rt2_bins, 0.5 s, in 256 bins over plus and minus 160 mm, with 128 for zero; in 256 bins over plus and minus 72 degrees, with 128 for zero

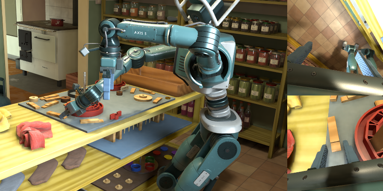R 664 -21 830, 68 -34 -64, -45 -89 0, 40. L 410 430 1100, 0 0 -100, 0 -100 0, 110. Base. Camera 286 1582 1446, 0 -96 -29, -100 -2 6

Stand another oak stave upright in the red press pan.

0 128 128 127 128 128 128 255 128 128 128 128 128 128 0 128 128 128
